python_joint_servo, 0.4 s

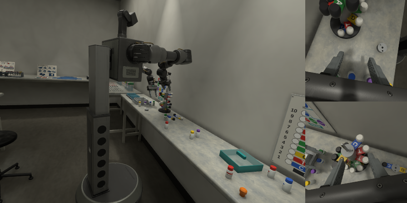R joints 94 3 -105 104 -66 -39 -13, 557 40 247, 60 24 -77, 37 -93 -1, 55. L joints 80 42 -103 82 -50 22 -144, 550 239 135, -6 -54 -84, -99 11 -1, 58. Torso joints 841. Base. Camera -413 -1085 467, 57 79 -24, 82 -56 9
right.servo_j([1.636, 0.049, -1.829, 1.824, -1.147, -0.683, -0.233])
right.gripper.move(0.055)
left.servo_j([1.396, 0.741, -1.797, 1.439, -0.880, 0.385, -2.506])
left.gripper.move(0.058)
torso.move(0.841)
base.move(0.000, 0.000, 0.000)

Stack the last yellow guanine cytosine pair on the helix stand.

right.servo_j([1.729, -0.091, -2.073, 1.694, -1.280, -0.451, 0.437])
right.gripper.move(0.058)
left.servo_j([1.394, 0.739, -1.798, 1.436, -0.879, 0.384, -2.506])
torso.move(0.842)
